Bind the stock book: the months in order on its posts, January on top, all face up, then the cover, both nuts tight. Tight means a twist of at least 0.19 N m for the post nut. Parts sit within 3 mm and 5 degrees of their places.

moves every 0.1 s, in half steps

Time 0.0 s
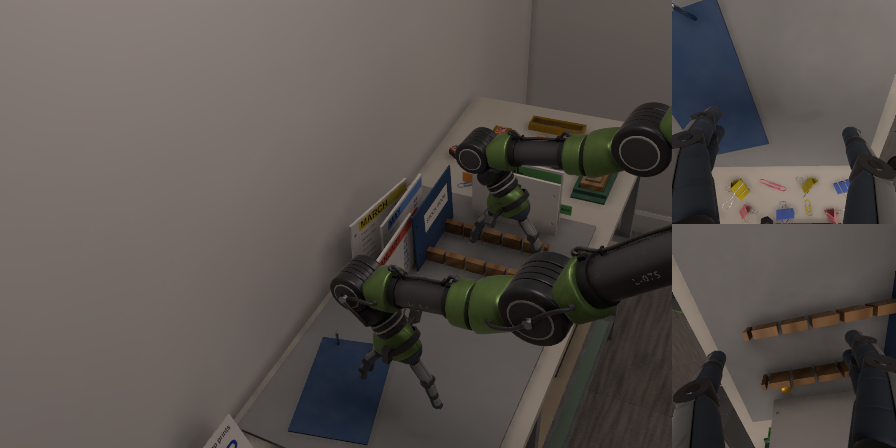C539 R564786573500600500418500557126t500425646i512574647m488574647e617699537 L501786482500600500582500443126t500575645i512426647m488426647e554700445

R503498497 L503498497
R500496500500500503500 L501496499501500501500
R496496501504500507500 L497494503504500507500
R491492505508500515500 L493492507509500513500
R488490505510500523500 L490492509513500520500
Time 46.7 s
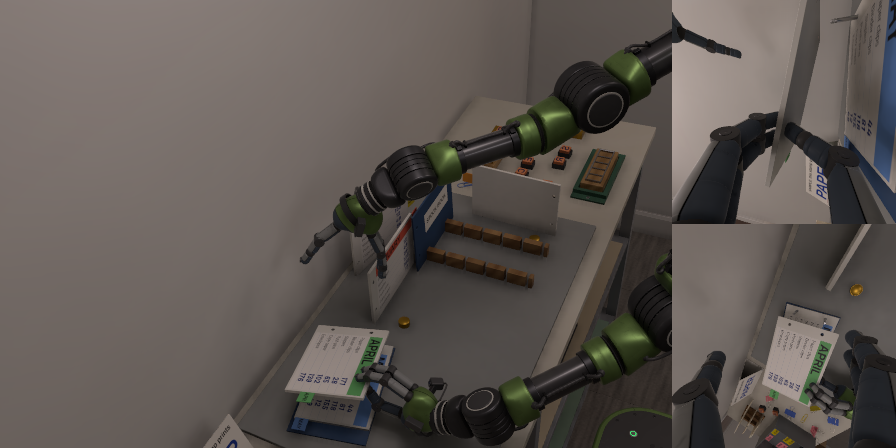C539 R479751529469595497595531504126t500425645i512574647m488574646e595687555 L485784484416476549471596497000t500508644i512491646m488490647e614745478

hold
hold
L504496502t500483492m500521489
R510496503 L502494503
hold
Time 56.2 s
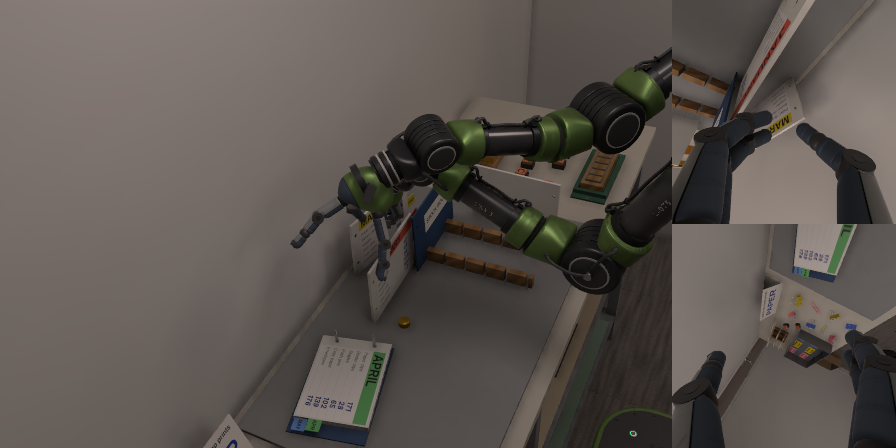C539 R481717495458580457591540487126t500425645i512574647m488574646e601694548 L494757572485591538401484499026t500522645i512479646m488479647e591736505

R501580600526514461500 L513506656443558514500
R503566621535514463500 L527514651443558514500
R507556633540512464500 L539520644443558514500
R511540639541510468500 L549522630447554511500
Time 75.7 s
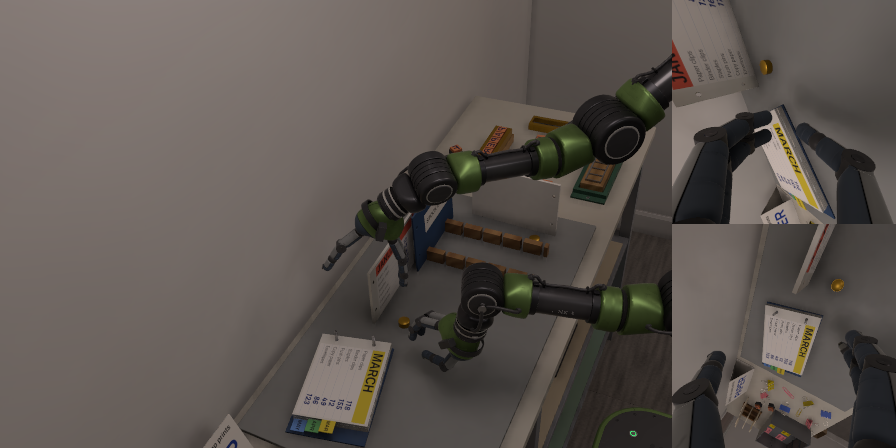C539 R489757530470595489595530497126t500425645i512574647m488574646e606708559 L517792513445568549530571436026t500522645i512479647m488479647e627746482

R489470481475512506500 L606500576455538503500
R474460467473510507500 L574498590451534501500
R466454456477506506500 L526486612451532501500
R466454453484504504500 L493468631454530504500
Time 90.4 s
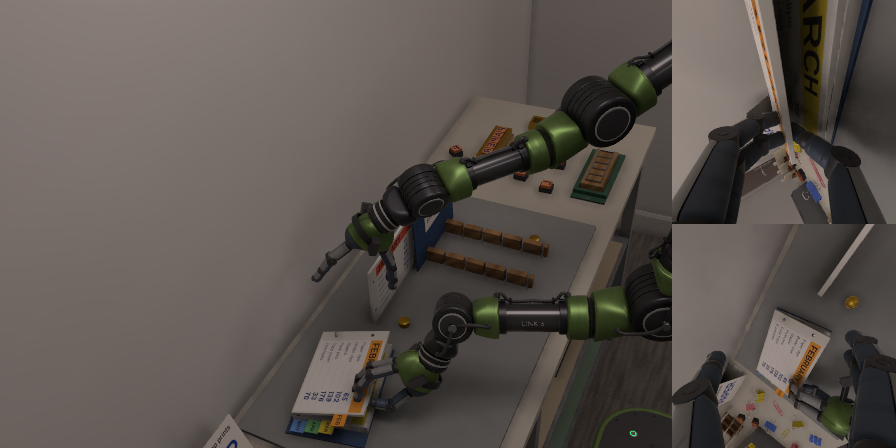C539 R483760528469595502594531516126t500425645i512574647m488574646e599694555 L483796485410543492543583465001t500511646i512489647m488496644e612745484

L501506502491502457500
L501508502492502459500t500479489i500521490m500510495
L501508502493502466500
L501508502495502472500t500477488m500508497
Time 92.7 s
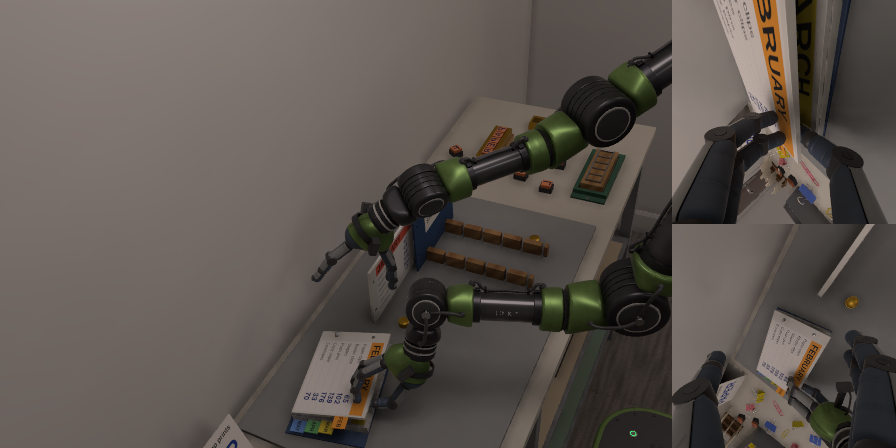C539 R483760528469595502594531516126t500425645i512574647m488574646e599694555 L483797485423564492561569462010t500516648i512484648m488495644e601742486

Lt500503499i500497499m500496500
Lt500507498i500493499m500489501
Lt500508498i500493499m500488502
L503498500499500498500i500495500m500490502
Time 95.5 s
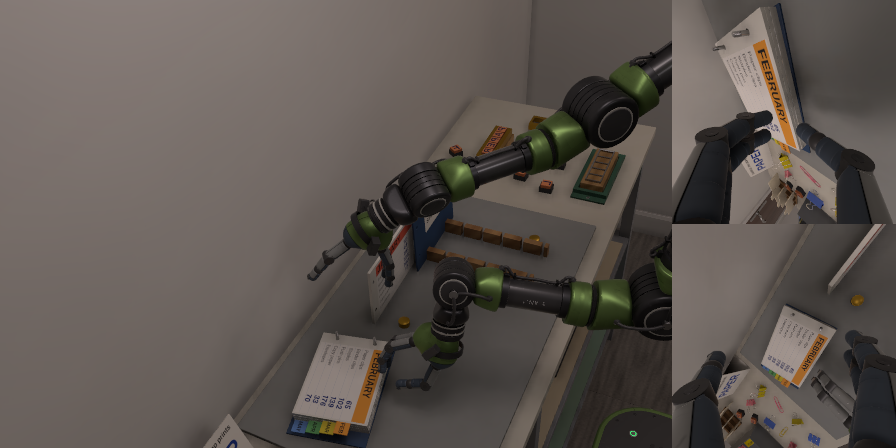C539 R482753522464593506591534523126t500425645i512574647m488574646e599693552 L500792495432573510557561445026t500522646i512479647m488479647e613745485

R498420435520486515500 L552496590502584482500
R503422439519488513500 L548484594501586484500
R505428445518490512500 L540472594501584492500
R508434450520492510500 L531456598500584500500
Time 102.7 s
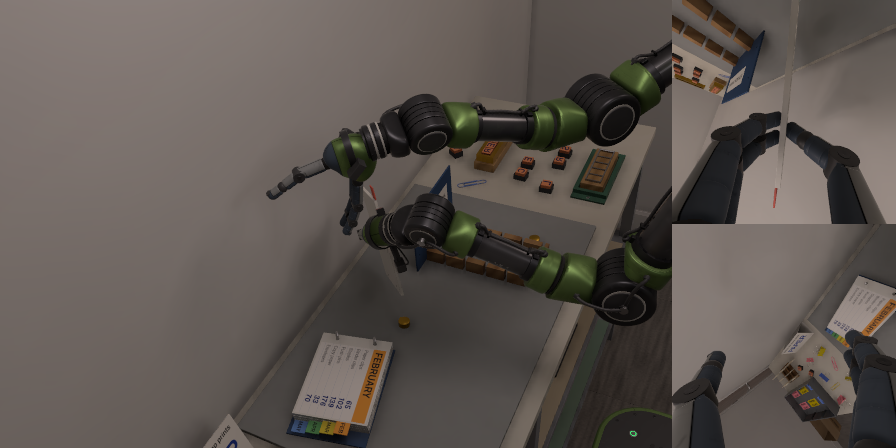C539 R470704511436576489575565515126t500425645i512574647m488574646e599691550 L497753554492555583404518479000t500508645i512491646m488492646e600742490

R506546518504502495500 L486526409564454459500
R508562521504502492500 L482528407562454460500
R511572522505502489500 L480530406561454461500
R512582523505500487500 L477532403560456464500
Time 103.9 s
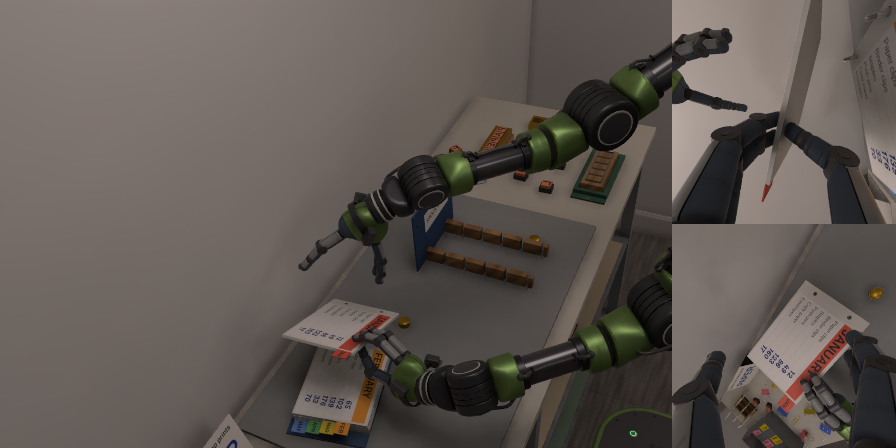C539 R479752524459591499590540519126t500425645i512574647m488574646e600696554 L485775495425482564468594490000t500508644i512491647m488490647e614745479

R532566521505500487500 L503556419534466483500
R522538514 L504544450522480489500
R515518507501500494500 L504530475511490495500t500482491i500519491m500521489
L503514493
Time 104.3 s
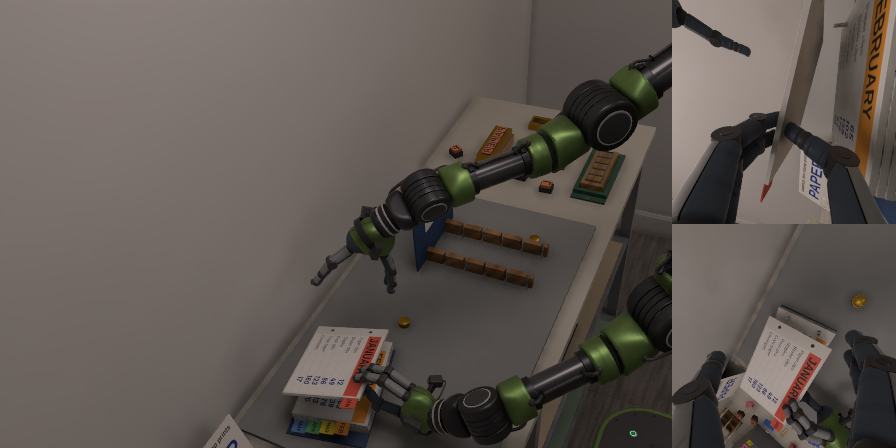C539 R483762526465594501592534519126t500425645i512574647m488574646e600696555 L484784483415479549477597501000t500508644i512491647m488490647e613745478

R507498503
hold
hold
hold
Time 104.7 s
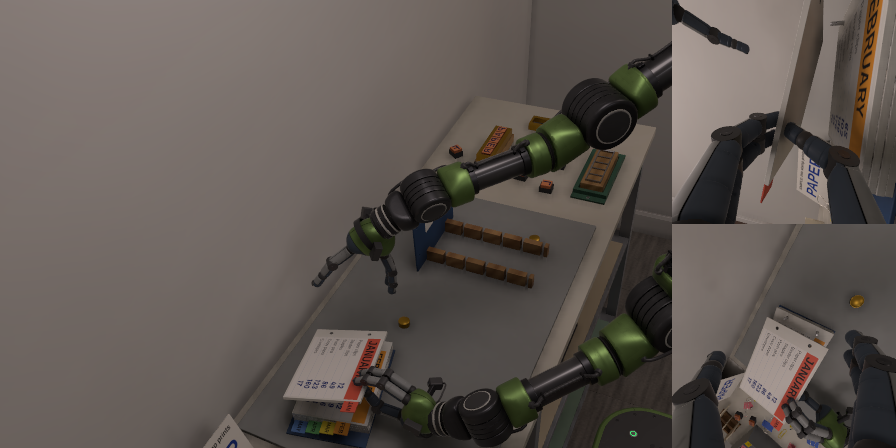C539 R483762526466594501592533520126t500425645i512574647m488574646e599695555 L484785483415480548477597501000t500508644i512491647m488490647e613745478

L503498500
L502496503
L504494509498500504500
L507490517494502509500
L510488527489504513500t500483492i500519490
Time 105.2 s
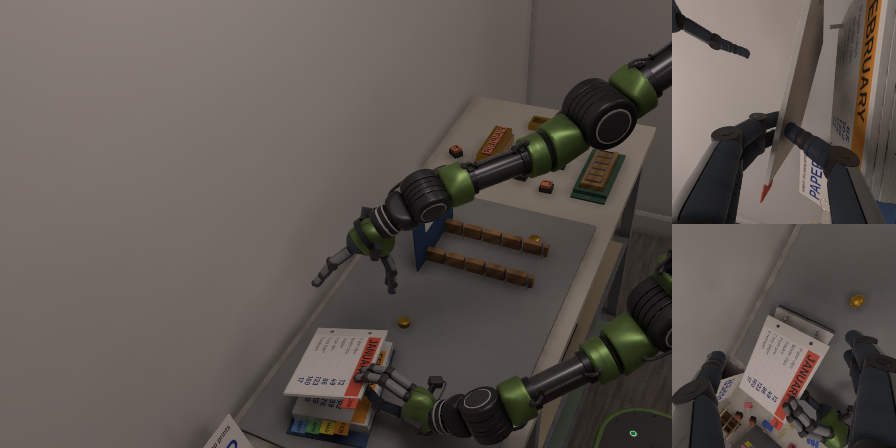C539 R483762526466594501592533520126t500425645i512574647m488574646e599695555 L485784485416478549475597499000t500508644i512491647m488490647e613745478

L511488529489504513500
L509492526491504511500
L507496517
L503500508
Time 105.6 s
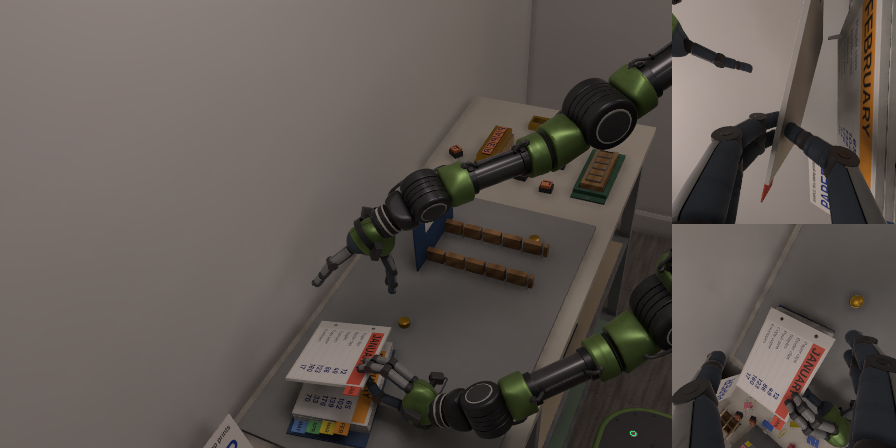C539 R483762526466594501592533520126t500425645i512574647m488574646e599695555 L486784489418476552469595495000t500508644i512491647m488490647e615745479

hold
hold
hold
hold
L506502501
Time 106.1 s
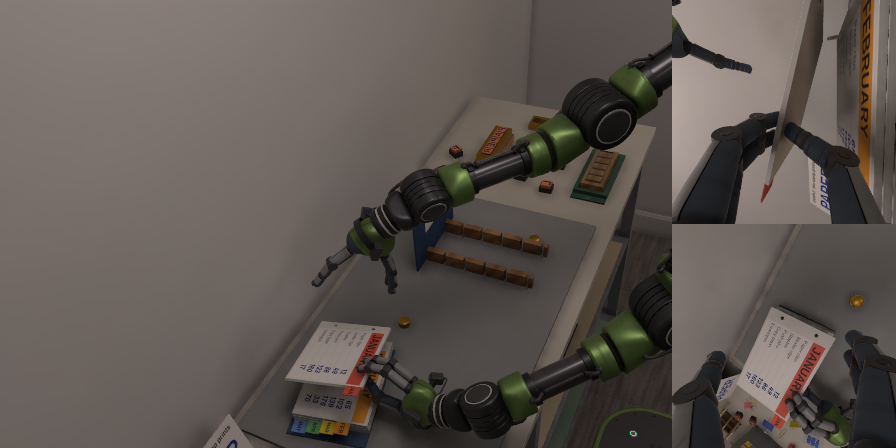C539 R483762526466594501592533520126t500425645i512574647m488574646e599695555 L486784489418476552469595495000t500508644i512491647m488490647e614745479

L506506501498500501500
L506510501494500502500
L504510499490498503500t500484493i500520490m500522488
L504508499484498504500
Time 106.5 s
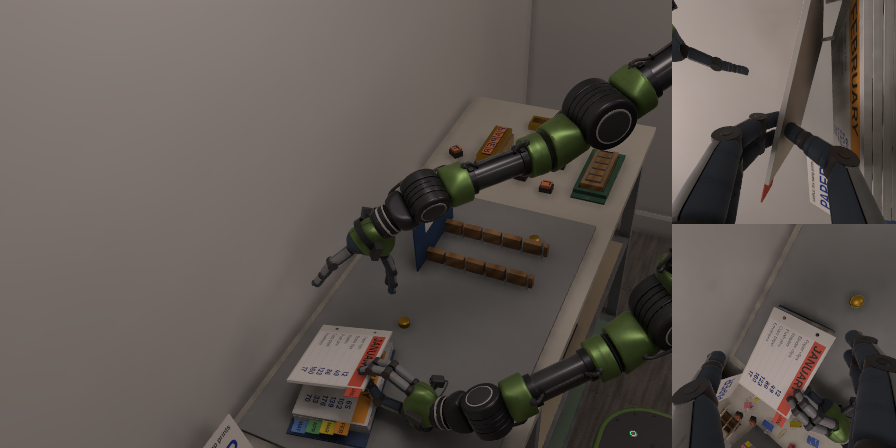C539 R483762526466594501592533520126t500425645i512574647m488574646e599695555 L486786489418477553469595492000t500508644i512491647m488490647e614745479

L506506498479500505500
L504502499477500506500
L503502498480500507500
L503502498485500506500
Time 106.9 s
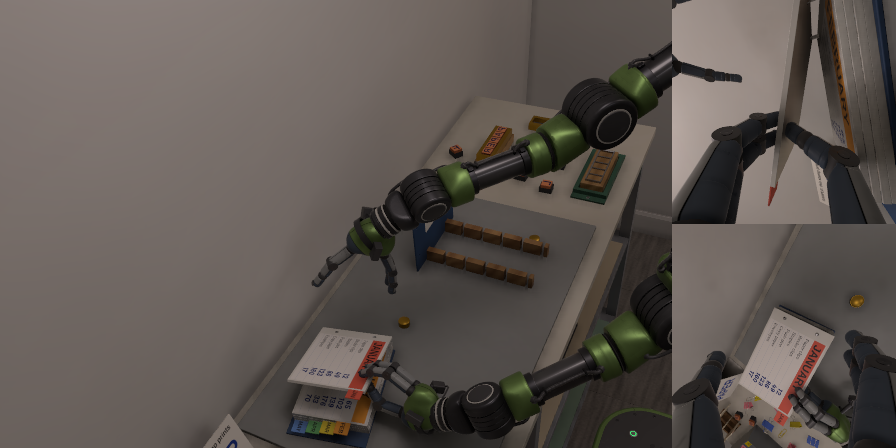C539 R483762526466594501592533520126t500425645i512574647m488574646e599695555 L487787489419482555466592480000t500508645i512491647m488492647e615745479

L502502496488500504500
L502500496491500504500i500520489m500519490
L502500496492500503500
L501500494493500500500
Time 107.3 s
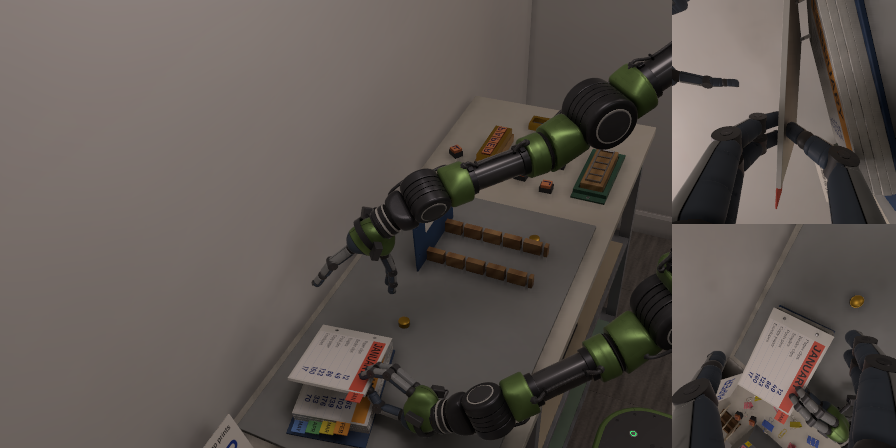C539 R483762526466594501592533520126t500425645i512574647m488574646e599695555 L487788488419484557464590474000t500509645i512491647m488493646e615745479

L501502494490500497500
L502506496483500493500
L502510496475500489500
L502512499468502483500t500482491i500522489m500516491
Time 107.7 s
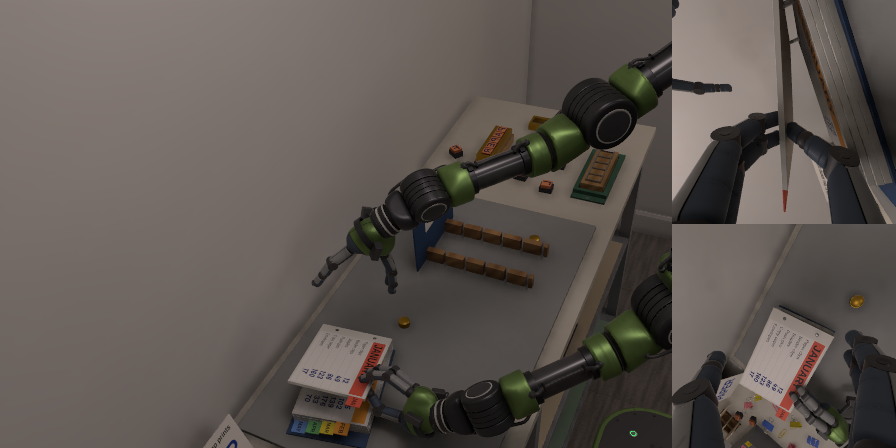C539 R483762526466594501592533520126t500425645i512574647m488574646e599695555 L486790488419492558467588466000t500509645i512490647m488494646e616745479

L502512499464502481500
L503512500464502481500
L503510500464502481500i500523488m500513494
L501508502466502483500
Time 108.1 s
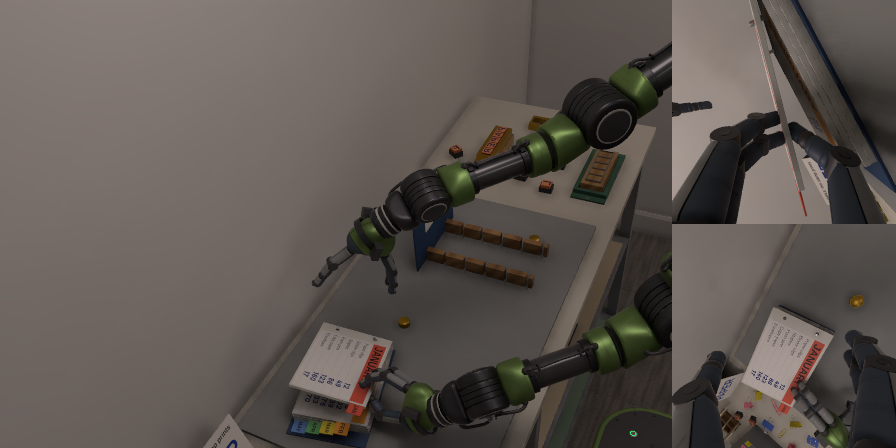C539 R483762526466594501592533520126t500425645i512574647m488574646e599695555 L486793487420513559477583449001t500511646i512489647m488497644e617745480

L501508502464502481500t500479490m500510495
L501508502464504481500
L501508502463504480500i500524488m500508496
L501508502468502483500
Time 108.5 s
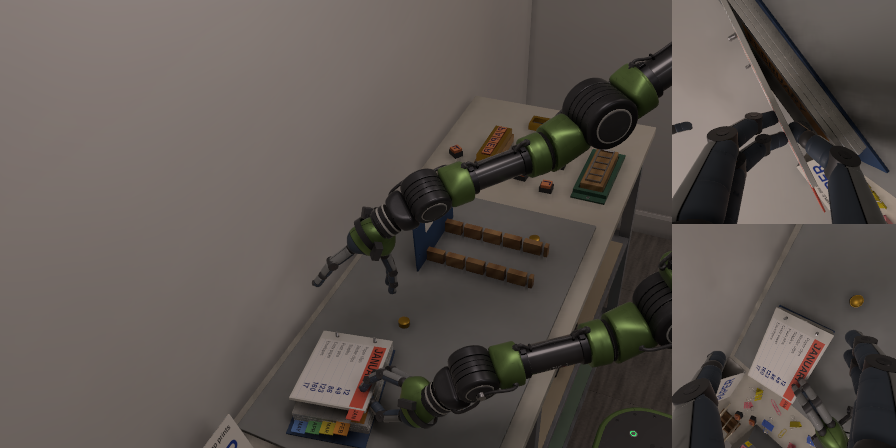C539 R483762526466594501592533520126t500425645i512574647m488574646e599695555 L486795487424534555485574435004t500512647i512486648m488498644e616745480

L501504502475502489500t500477488m500505498
hold
hold
hold
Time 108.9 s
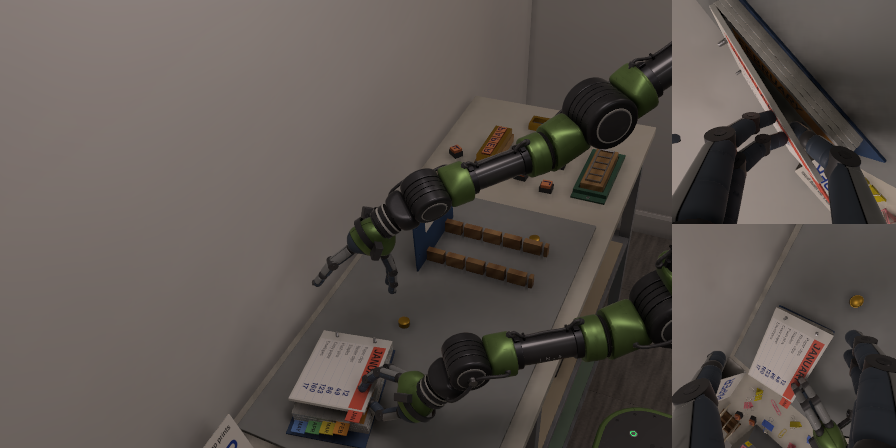C539 R483762526466594501592533520126t500425645i512574647m488574646e599695555 L486795487426542553488569429005t500513647i512484648m488498644e614745480

Lt500476487m500504498
hold
L503498500500500500500
Li500529487m500503499
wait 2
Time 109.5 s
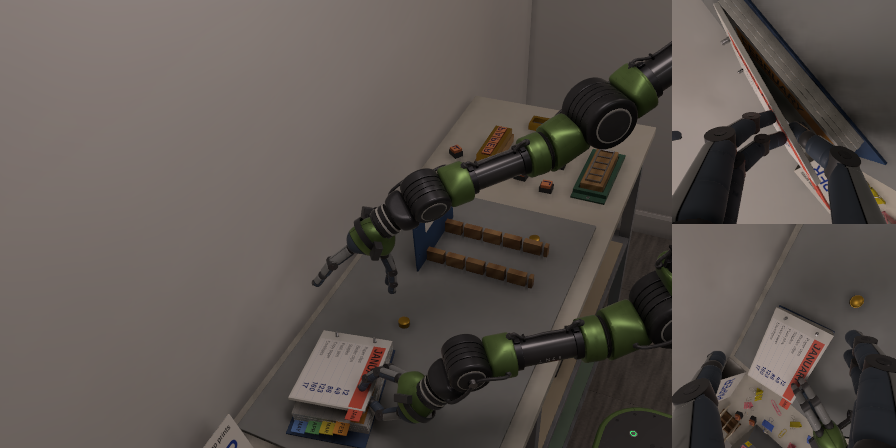C539 R483762526466594501592533520126t500425645i512574647m488574646e599695555 L486794487426541554489571431005t500512647i512484648m488497644e614745480

L503498500500500500500
L503498500
Li500531484m500504499
hold
Lt500478488i500527487
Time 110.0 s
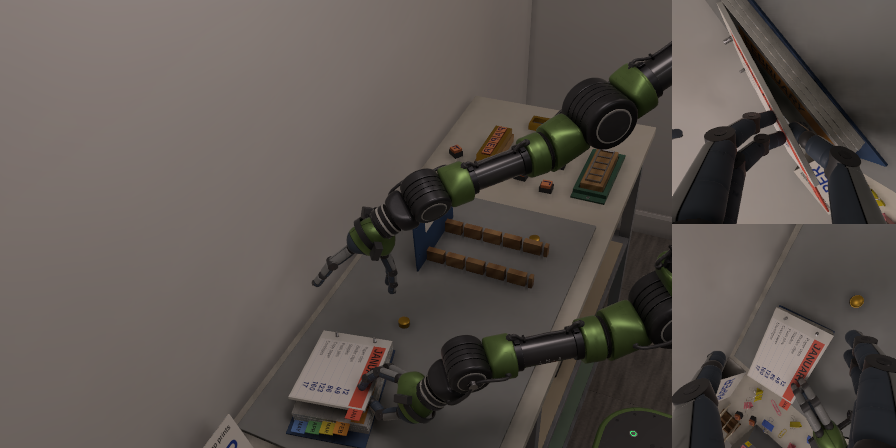C539 R483762526466594501592533520126t500425645i512574647m488574646e599695555 L486794487426540554489572432005t500512646i512484648m488496645e614745480

L503502500491500501500t500489495i500515494m500502499
L503504500486500500500t500501500i500500501m500500499
L503504500484500502500t500502500i500499500m500498500
L503502500t500502500i500498500m500496500
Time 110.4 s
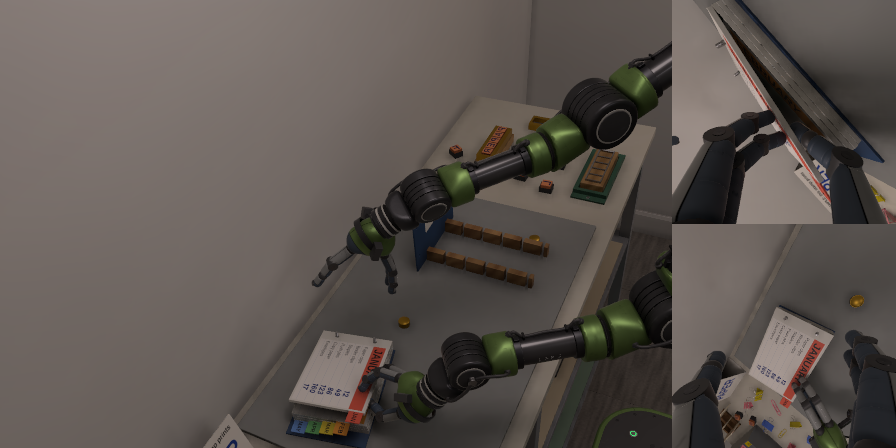C539 R483762526466594501592533520126t500425645i512574647m488574646e599695555 L486795487426543552489568428010t500515647i512482649m488496644e614745481

Lt500502499i500497499m500495500
Lt500507499i500493499m500489501
Lt500509498i500492498m500487502
Lt500508498i500495499m500488502
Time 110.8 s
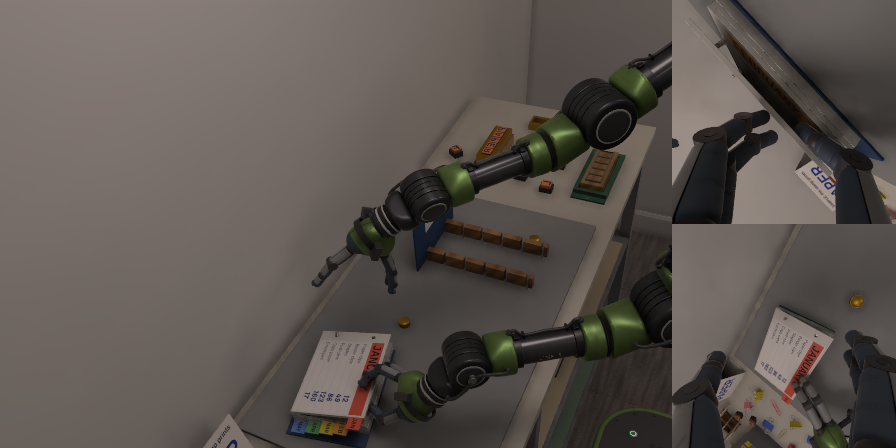C539 R483762526466594501592533520126t500425645i512574647m488574646e599695555 L486795487426543551488567427026t500523646i512475647m488485646e615745481

Lt500505498i500499499
Li500504500
Lt500501500
L503496500
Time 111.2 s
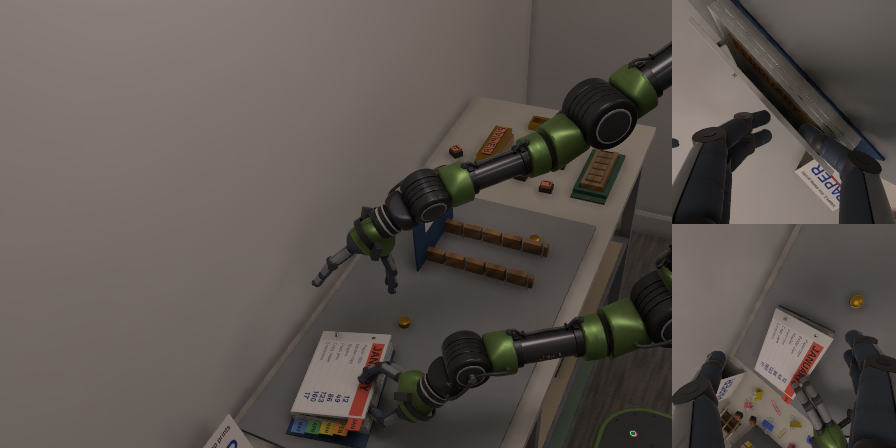C539 R483762526466594501592533520126t500425645i512574647m488574646e599695555 L486795487426543551488567427030t500525644i512477647m488480646e615745481

L503494500t500499501
hold
L504492499t500498501
L510492497t500497500m500499500
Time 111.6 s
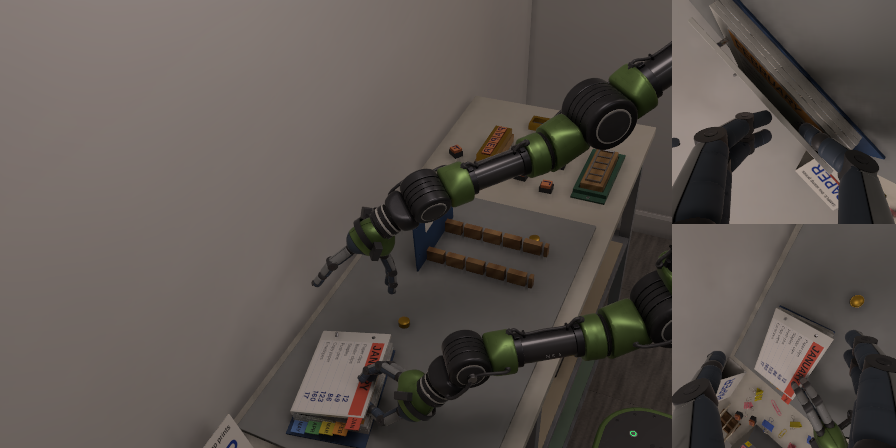C539 R483762526466594501592533520126t500425645i512574647m488574646e599695555 L486795487426543551488567427029t500525646i512478647m488479646e615745481

L519494492
L528496485t500497500
L534490478
L537480476t500498500
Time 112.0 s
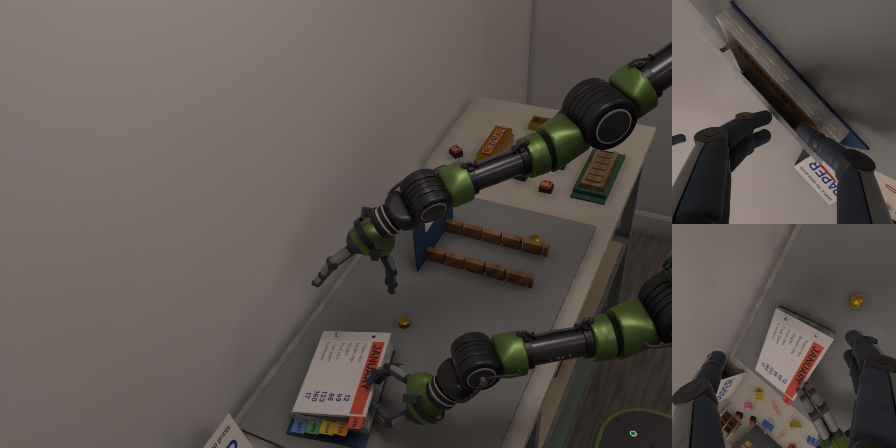C539 R483762526466594501592533520126t500425645i512574647m488574646e599695555 L490794485426543551488567426027t500523646i512478647m488479646e619746481

L535470477
L529460482
L522466489t500501500
L511478495t500501500
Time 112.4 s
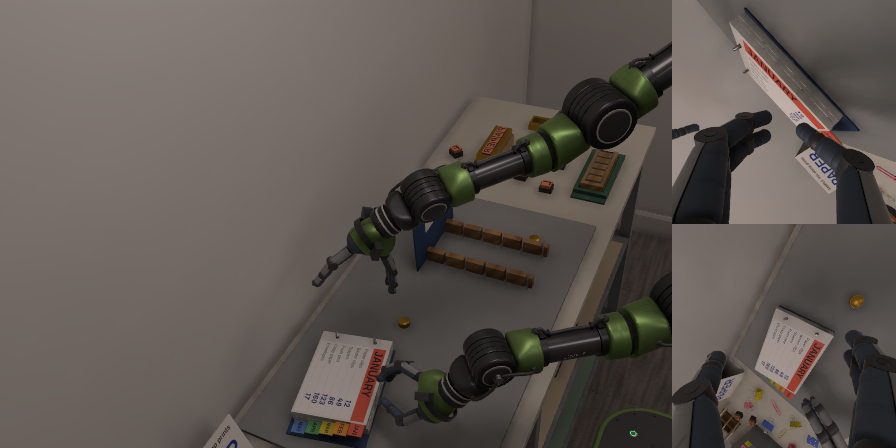C539 R483762526466594501592533520126t500425645i512574647m488574646e599695555 L495788481426543551488567426027t500522646i512478647m488479646e624746481

hold
hold
hold
hold
R500486500500500503500 L499490516497506500500t500499500i500501500
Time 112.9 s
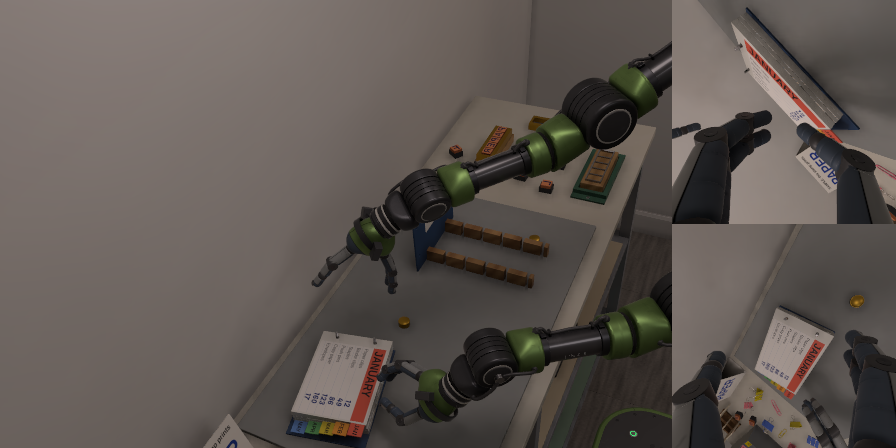C539 R483762526466594501592533520126t500425645i512574647m488574646e599695555 L495788481426543551488567427027t500523646i512478647m488479646e624746481

R493470497499500506500 L492480533493514500500
R484446494497502510500 L481466566486526505500
R476424490495502513500 L474454590480536507500
R472406488492502516500 L469442618475546510500
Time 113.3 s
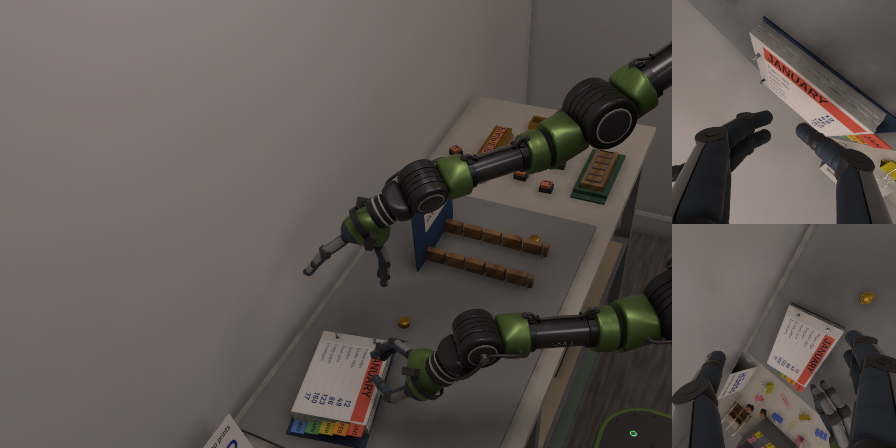C539 R479752525461592500590539518126t500425645i512574647m488574646e599695554 L492782493434547559475560424026t500522646i512479647m488479646e620746481

R471396487493502517500 L471434634471552511500
R472392488493502517500 L476430645469554512500
R473392487493500517500 L483430648468554513500
R480398490493500515500 L490436645470552514500
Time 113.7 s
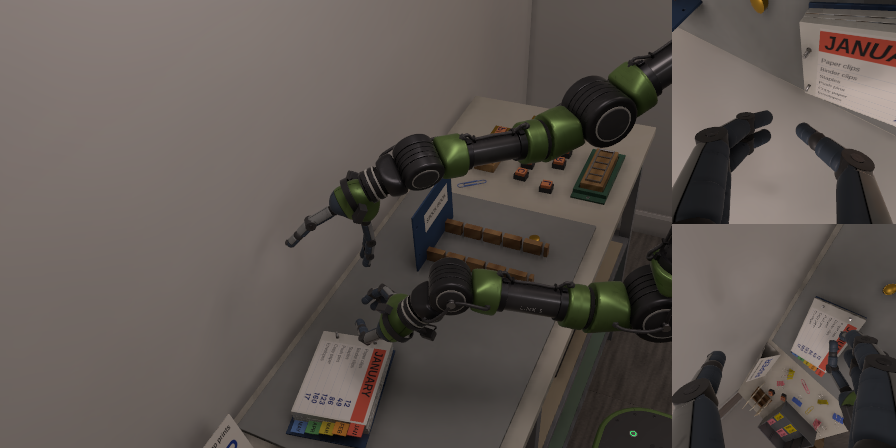C539 R473734522451587496586549515126t500425645i512574647m488574646e599694554 L487771518451555568446542427026t500522646i512479647m488479646e611745483

R483404490493500515500 L495440641470552514500
R487408492495502513500 L502444644469552512500
R487412492494502512500 L507446650469552512500
R490420493496502508500 L514452657467552512500
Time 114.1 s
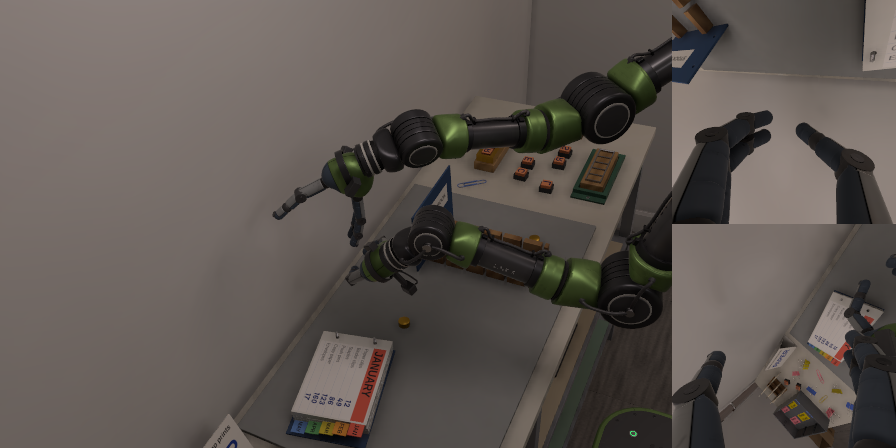C539 R470718520445583493582555513126t500425645i512574647m488574646e598691553 L488762544468565569423525441026t500522646i512479647m488479646e601742490

R492430496496502505500 L521458657467552512500
R495442496 L527462655467552512500
R498452497497500502500 L531466650467550509500
R500464497497500500500 L536468649467550509500
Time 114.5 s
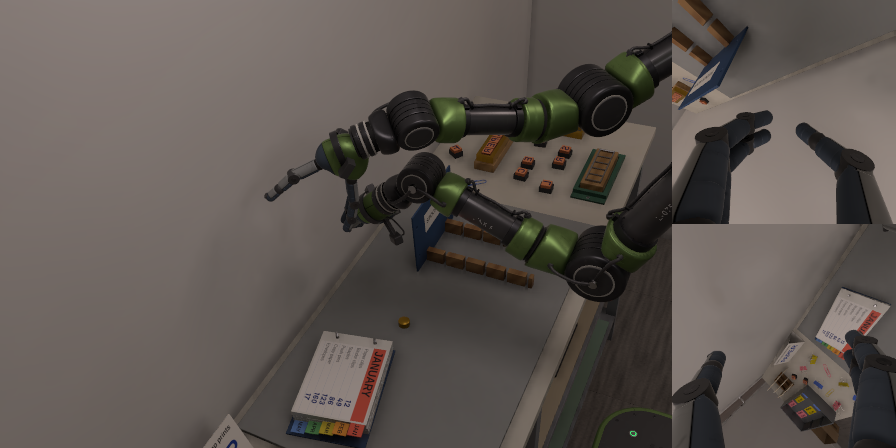C539 R468708519444582492581557511126t500425645i512574647m488574646e596687552 L492756571485577562407509465026t500522646i512479647m488479646e591737501

R500472500498502497500 L542470652464552508500
R501484504500502493500 L550474649464552508500
R499492508500502490500 L558480643463550507500
R500500517502504489500 L570488639462550505500
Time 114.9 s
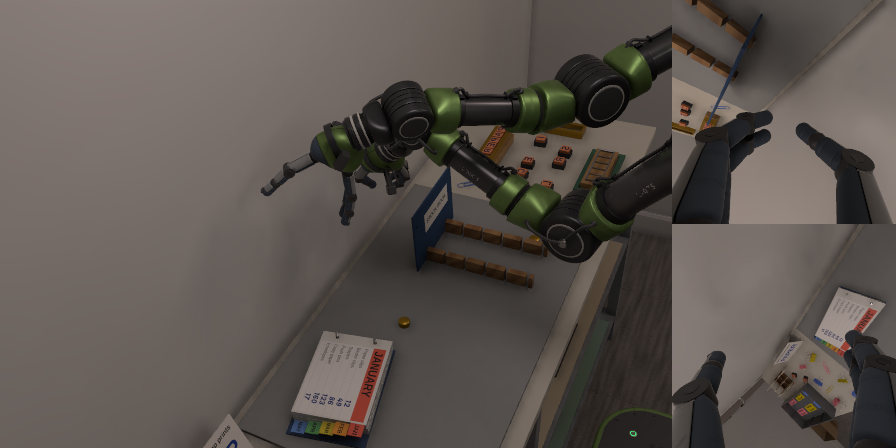C539 R467706520447585493584553510126t500425645i512574647m488574646e594682552 L501752596498589545400500494026t500522646i512479647m488479646e584728517

R500504524502506489500 L585498636458552503500
R501510536502506486500 L601512627456554500500
R501512546504506485500 L613524613453554499500
R503516552503508483500 L618532593454550498500
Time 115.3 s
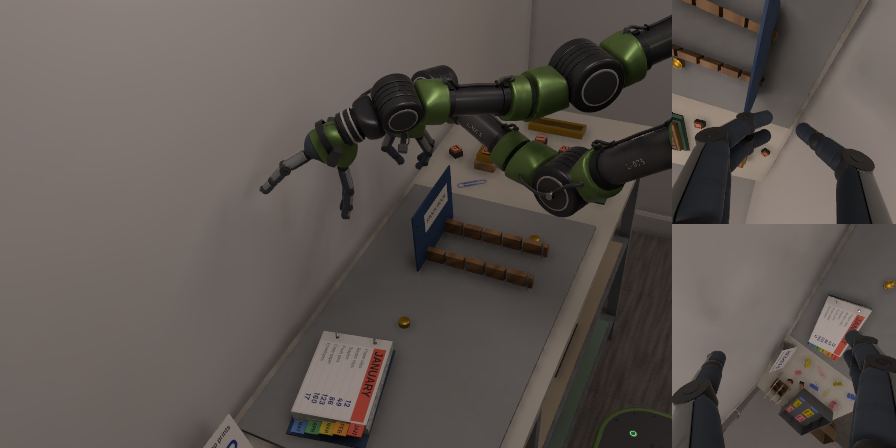C539 R467708526454589496589546508126t500425645i512574647m488574646e591675554 L518755618508598518404503527026t500522646i512479647m488479646e584717534

R505514551502508486500 L617536574457546499500
R505510545502506489500 L597532549466538497500
R506508533501504492500 L574524531473528497500
R506502518 L542512514
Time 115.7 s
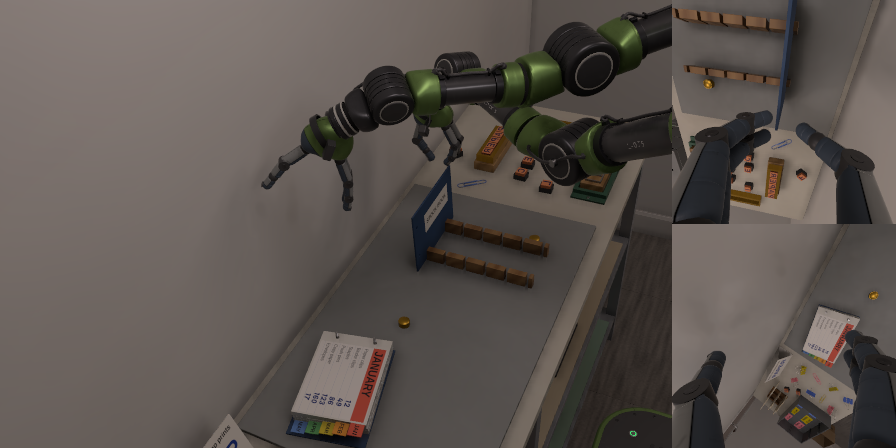C539 R467711534461592498592539505126t500425645i512574647m488574646e589669556 L534761626511599495412512545026t500522646i512479647m488479646e589709546

L521504505494506499500
R507498503
hold
hold
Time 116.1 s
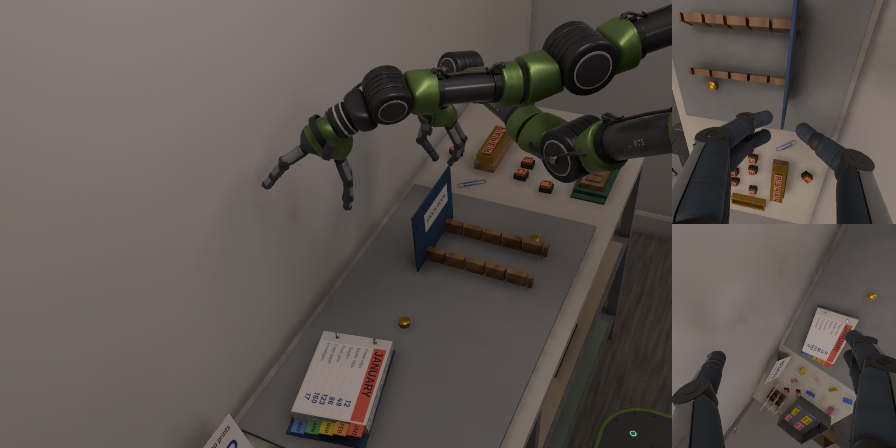C539 R467711534461592498592539505126t500425645i512574647m488574646e589668557 L535761626511599494412513547026t500522646i512479647m488479646e589708547

L503498500
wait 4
L502500499
hold
hold
hold
L503506498
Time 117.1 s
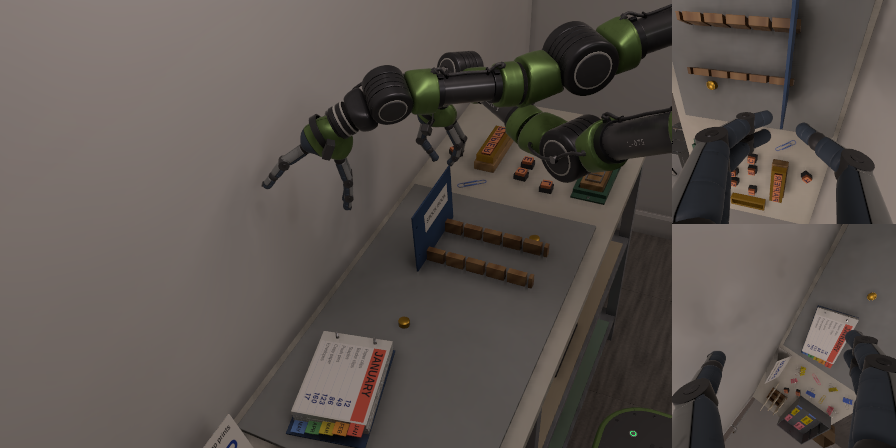C539 R467711534461592498592539505126t500425645i512574647m488574646e589668557 L535762626511599494412513546026t500522646i512479647m488479646e589708547

L505516497
L507532495499500498500
L507542495
L508544497
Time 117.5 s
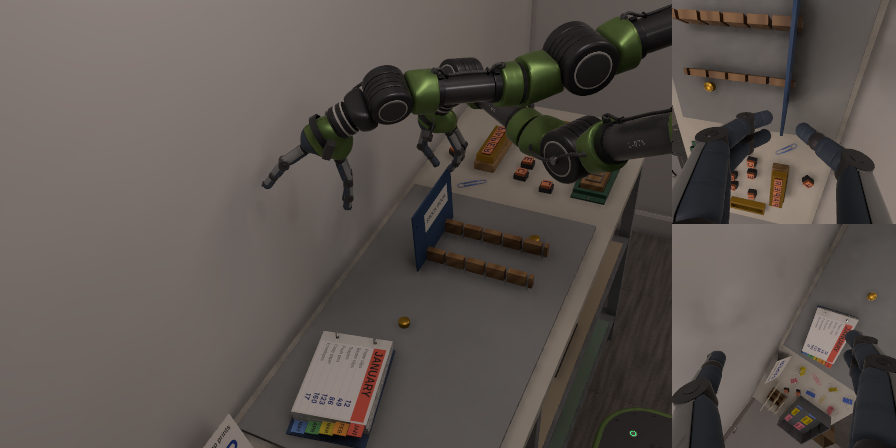C539 R467711534461592498592539505126t500425645i512574647m488574646e589668557 L536766626512599494413514546026t500522646i512479647m488479646e589709547

L508542497
L508534497
L507526495
L505514497
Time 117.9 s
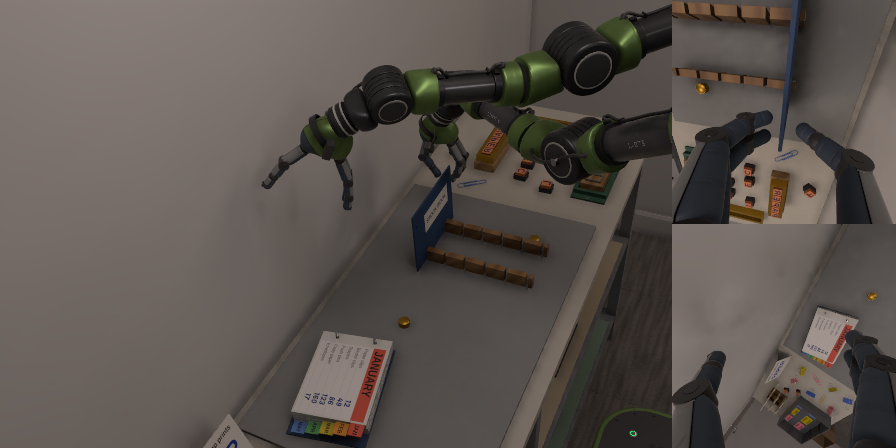C539 R467711534461592498592539505126t500425645i512574647m488574646e589668557 L536772625512599494412514546026t500522646i512479647m488479646e590709546

hold
hold
hold
Lt500496500i500505500m500504500
Lt500495500
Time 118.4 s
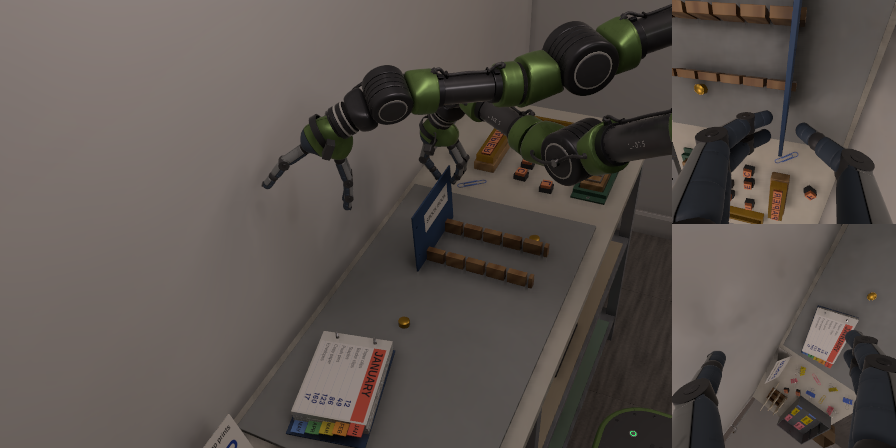C539 R467711534461592498592539505126t500425645i512574647m488574646e589668557 L537774625512599494412514546025t500521646i512480647m488479646e590710546

Lt500495500i500505500m500504500
Lt500495500i500506500m500504500
Lt500495500i500505500m500504500
Lt500495500i500506500m500504500
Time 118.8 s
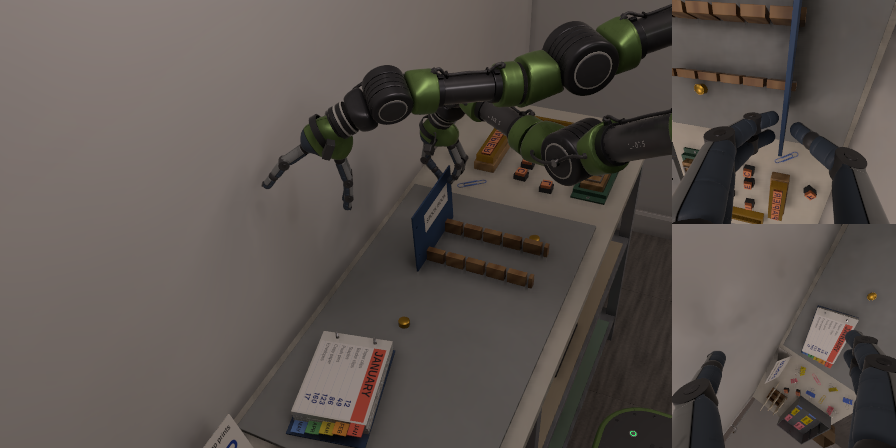C539 R467711534461592498592539505126t500425645i512574647m488574646e589668557 L537774625512599494412514546013t500515646i512487647m488484646e590710546

Lt500495500i500506500m500504500
Lt500495500i500506500m500504500
Lt500495500i500506500m500504500
Lt500499499i500501499m500505500
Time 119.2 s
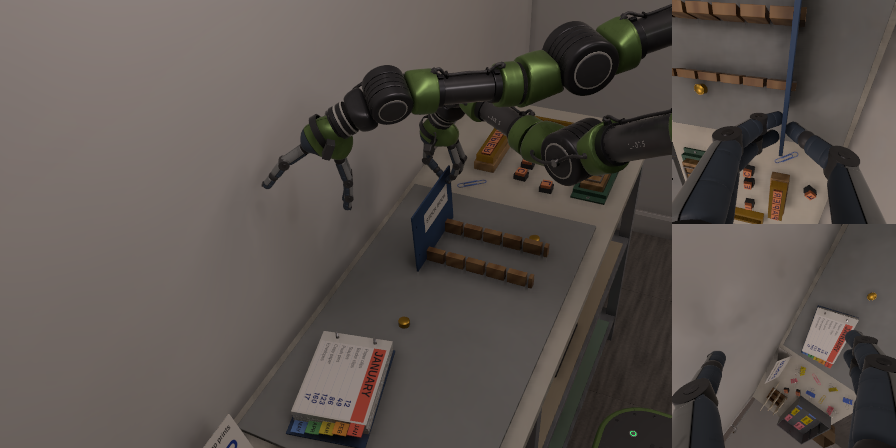C539 R467711534461592498592539505126t500425645i512574647m488574646e589668557 L537774625512599494412514546004t500510646i512491647m488488646e590710546

Lt500500499i500501499m500505500
Lm500505500
Lm500502500
Lt500491496i500507497m500505497
Lt500483492i500513494m500511494
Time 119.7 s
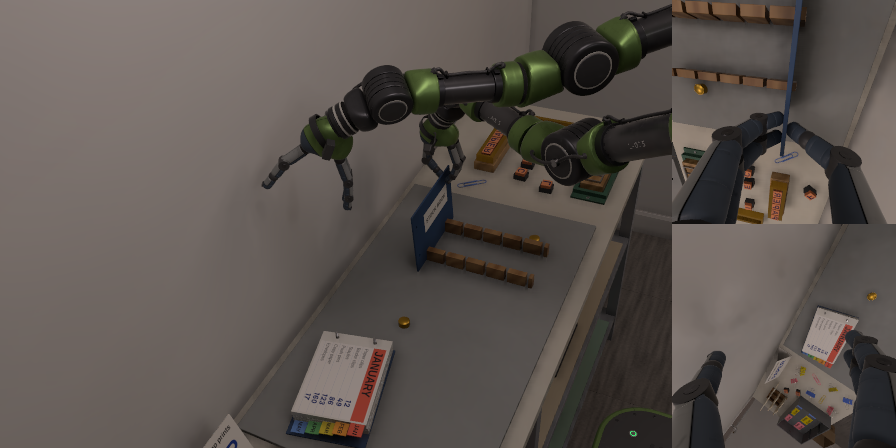C539 R467711534461592498592539505126t500425645i512574647m488574646e589668557 L537774625512599494412514546002t500511645i512492647m488492647e590710546

Lt500478488i500517492m500515492
L504496499i500517492
L504484499t500481490
L502470499m500515493
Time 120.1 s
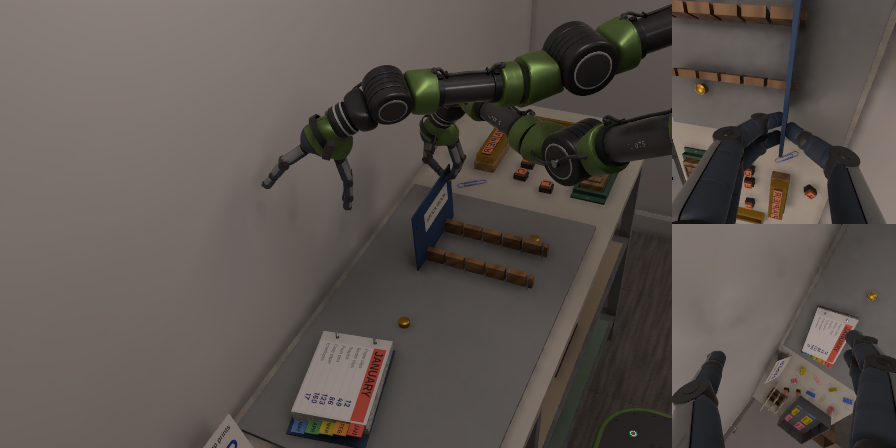C539 R467711534461592498592539505126t500425645i512574647m488574646e589668557 L537773625512599494412514546000t500508644i512493646m488493646e590710546

R505494497 L495450496502502503500
R505488489498500504500 L486436490507502507500
R506470471493498510500 L466434473516504516500
R511456453487496517500 L444440449525504524500
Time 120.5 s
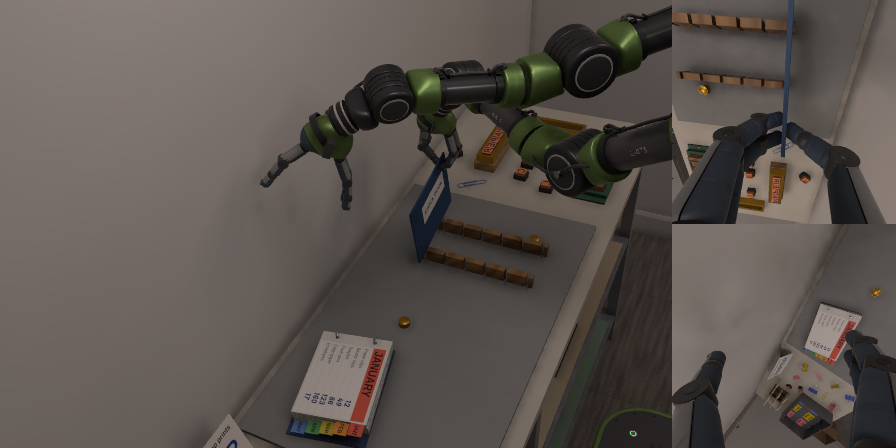C539 R466708531458591496591542504126t500425645i512574647m488574646e589669556 L533763623507600500413506548000t500508644i512492647m488494645e590713543

R518440433481494521500 L428450416537500530500
R526434420479492522500 L424454387543496533500i500519490m500513494
R538438416477492519500 L435462362549488527500
R546450423479492515500 L452464347550482518500
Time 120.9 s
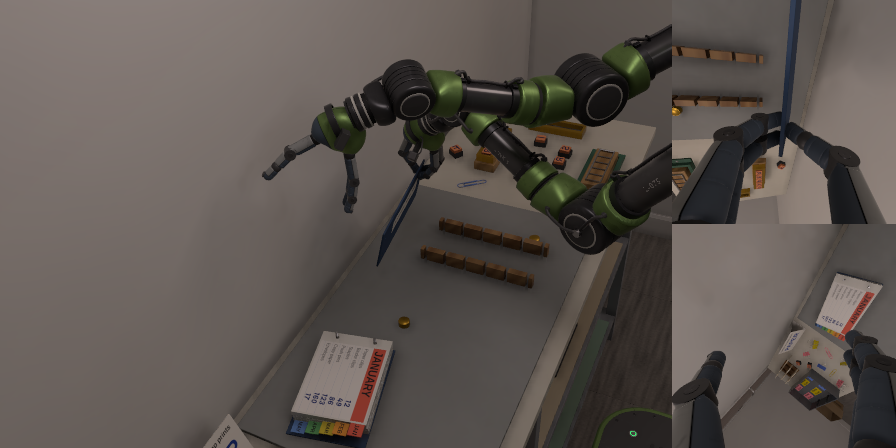C539 R470697517448583483585553502126t500425645i512574647m488574646e594682553 L519755604489596526412478543000t500508644i512493647m488493646e594730523

R551466437480494510500 L470468345552476507500
R549480452482496506500 L483468350552472500500
R543496467482498503500 L495466356553468492500
R536510479486500500500 L502464358558466485500
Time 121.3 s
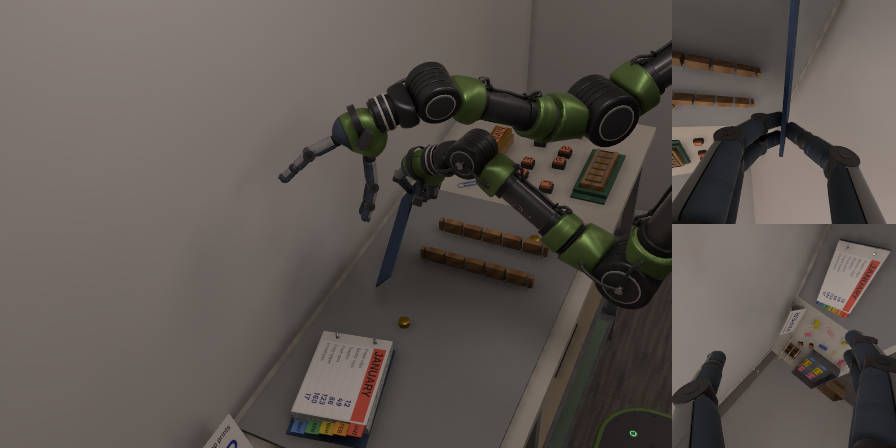C539 R478694509445579473582556498126t500425645i512574647m488574646e599691551 L516749578483583553407469518000t500508644i512493647m488493646e605741500

R529524492487502499500 L506460360565462481500
R521536502486504498500 L508458364569458475500
R513550515488506497500 L507462369571454472500
R504558526488508497500 L503470377568454468500
